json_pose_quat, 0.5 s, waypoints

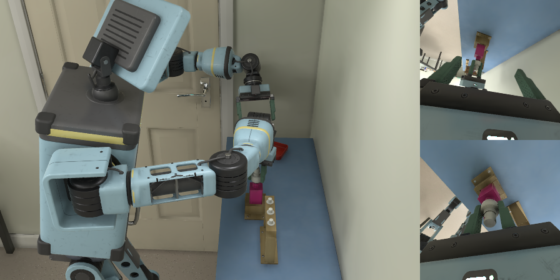R 471 80 991, 0 0 -100, 89 -45 -1, 32. L 504 324 1072, 3 -71 -71, 100 3 0, 110. Base. Camera 278 -1108 1931, 3 83 -55, 100 -5 -3
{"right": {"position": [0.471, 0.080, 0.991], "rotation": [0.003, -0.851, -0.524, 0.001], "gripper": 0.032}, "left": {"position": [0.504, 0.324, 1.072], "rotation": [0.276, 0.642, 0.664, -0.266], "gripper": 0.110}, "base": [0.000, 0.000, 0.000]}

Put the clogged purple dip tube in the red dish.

{"right": {"position": [0.468, 0.067, 1.044], "rotation": [0.002, -0.852, -0.524, 0.001], "gripper": 0.000}, "left": {"rotation": [0.277, 0.642, 0.664, -0.265]}}
